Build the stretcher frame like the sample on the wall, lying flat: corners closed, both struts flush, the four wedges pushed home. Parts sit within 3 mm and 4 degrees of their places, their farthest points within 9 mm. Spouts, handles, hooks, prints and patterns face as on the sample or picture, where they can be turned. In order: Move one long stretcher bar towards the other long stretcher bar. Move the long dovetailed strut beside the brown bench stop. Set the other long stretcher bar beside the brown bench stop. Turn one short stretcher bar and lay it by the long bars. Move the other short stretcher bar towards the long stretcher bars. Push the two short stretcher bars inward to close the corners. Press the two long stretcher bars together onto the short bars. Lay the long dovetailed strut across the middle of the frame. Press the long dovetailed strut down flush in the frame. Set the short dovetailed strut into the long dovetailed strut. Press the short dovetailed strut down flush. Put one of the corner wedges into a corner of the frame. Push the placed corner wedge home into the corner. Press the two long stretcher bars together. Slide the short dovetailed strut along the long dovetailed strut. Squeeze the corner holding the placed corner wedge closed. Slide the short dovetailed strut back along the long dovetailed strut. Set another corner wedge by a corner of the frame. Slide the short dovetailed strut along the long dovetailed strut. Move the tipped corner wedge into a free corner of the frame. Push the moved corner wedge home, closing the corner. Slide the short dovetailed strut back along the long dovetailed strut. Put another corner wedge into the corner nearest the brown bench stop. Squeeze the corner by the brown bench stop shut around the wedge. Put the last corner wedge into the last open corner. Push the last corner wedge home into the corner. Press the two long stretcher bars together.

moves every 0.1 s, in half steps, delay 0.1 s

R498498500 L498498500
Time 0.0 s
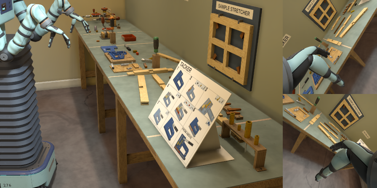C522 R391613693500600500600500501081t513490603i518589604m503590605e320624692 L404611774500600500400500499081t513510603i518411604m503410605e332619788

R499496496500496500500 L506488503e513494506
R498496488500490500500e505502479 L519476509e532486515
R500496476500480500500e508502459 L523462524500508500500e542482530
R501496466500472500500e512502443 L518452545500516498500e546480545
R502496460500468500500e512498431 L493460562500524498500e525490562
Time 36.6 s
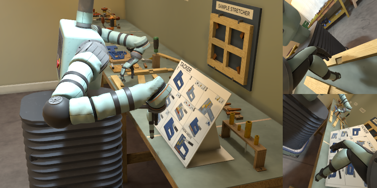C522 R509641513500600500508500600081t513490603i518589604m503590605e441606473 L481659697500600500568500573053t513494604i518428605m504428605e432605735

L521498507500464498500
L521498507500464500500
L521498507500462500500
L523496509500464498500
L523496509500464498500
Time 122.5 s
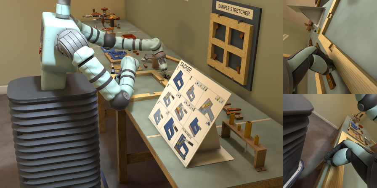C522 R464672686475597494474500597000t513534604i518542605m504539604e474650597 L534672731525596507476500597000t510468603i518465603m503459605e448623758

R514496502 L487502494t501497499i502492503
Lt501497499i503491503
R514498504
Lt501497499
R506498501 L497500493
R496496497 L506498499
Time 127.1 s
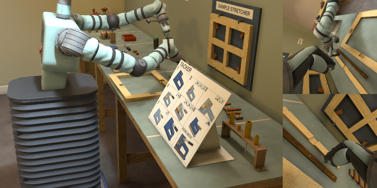C522 R556657698500600500596500529000t512534604i518542605m504541605e493622629 L537617732525597507476500597000t509466603i517460605m503458606e454595764

Lt500498500
hold
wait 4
B502501500
B510507500
R498496498 B522517500
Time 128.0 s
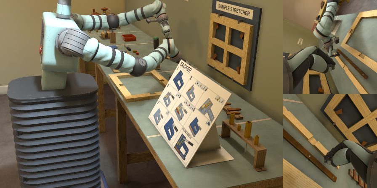C522 R556657698500600500596500529000t512534604i518542605m504541605e493622629 L537617732525597507476500597000t509465604i517459605m503458606e455595764

B531524499
Lt499498499 B534526499
B530523500
R495492495 B520515500
hold
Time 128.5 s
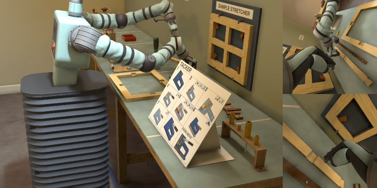C522 R569658715499600499596501529000t512534604i518542605m504541605e504621645 L550618749525597506476500597000t509465603i517459605m503458606e466595779

hold
hold
hold
hold
hold
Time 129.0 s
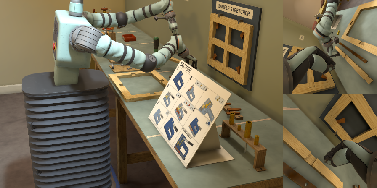C522 R568656714500600500596499529000t512534604i518542605m504541605e505622646 L549616748526596507476499597000t509465603i517459605m503458606e467595781

hold
hold
hold
hold
R495508495t501501499i500499499m500501500
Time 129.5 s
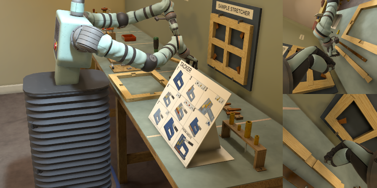C522 R569657715500600500596500529000t512534604i518542605m504541605e506622646 L550617749525597507476500597000t509465603i517459605m503458606e467595781

R491516493t500492501i501509502m500511502
R493510493t500479501i502522502m500523502
Rt500475500i500527500m500525500
Ri499520498
Rm500510499
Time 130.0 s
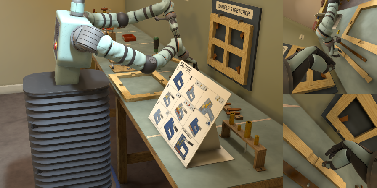C522 R568660714500600500596500529029t512518605i520560607m504560607e505624645 L550617749525597507476500597000t509465603i517459605m503458606e467595781

hold
hold
R498516498
R496536499
R496540499500502500500
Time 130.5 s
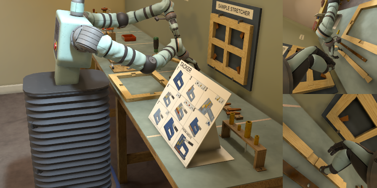C522 R568661715500600500596500529049t512508604i518570605m503570606e505624645 L550617749525597507476500597000t509465603i517459605m503458606e467595781

R498536500
R498532498
R496526497
R496514497
hold
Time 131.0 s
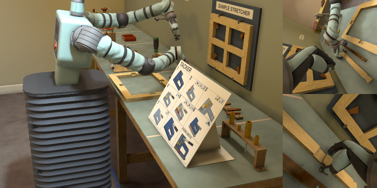C522 R568671715500600500596500528050t512508604i518570605m503570606e503626646 L550617749525597507476500597000t509465603i517459605m503458606e467595781

hold
Rt500504500i500497500m500497499
Rt500506500i500494500m500495499
Rm500495500
Rt500505500i500495500m500495500
Rt500504500i500495500m500496500
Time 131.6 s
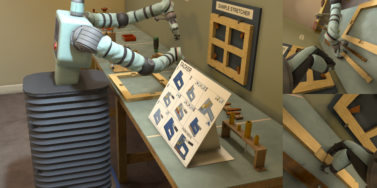C522 R568672715500600500596500528041t512513604i518566605m503566605e502626646 L550617749525597507476500597000t509465603i517459605m503458606e467595781

Rt500504500i500495500m500495500
Rt500503500i500496500m500496500
Rt500504500i500495500m500496500
Rm500495500
Ri499498500m500499500
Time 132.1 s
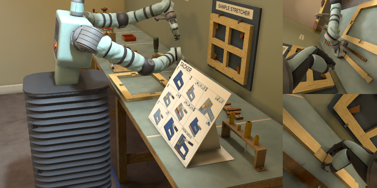C522 R568672715500600500596500528030t512517604i518559605m504559605e502626646 L550617749525597507476500597000t509465603i517459605m503458606e467595781

Rt501515497i499492498m500496499
Rt503526492i499485495m500493497
Rt503529490i499482494m500491496
Rt503529489i499480493m500489496
Rt503529490
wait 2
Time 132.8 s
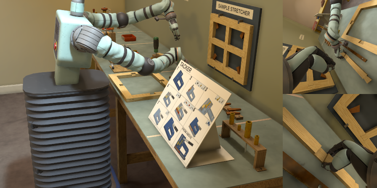C522 R568673715500600500596500528026t513519604i516558605m503558605e502626646 L550617749525597507476500597000t509465603i517459605m503458606e467595781

hold
hold
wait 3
R498494498
R498486498
R496474497t502529490
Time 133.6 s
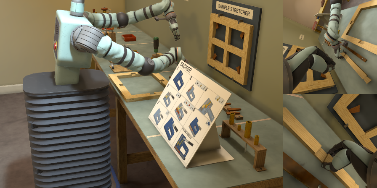C522 R568672715500600500596500528026t513519604i516558605m503558605e503626647 L550617749525597507476500597000t509465603i517459605m503458606e467595781

R496456497
R498444498
R498448498
R498460498
R498476498
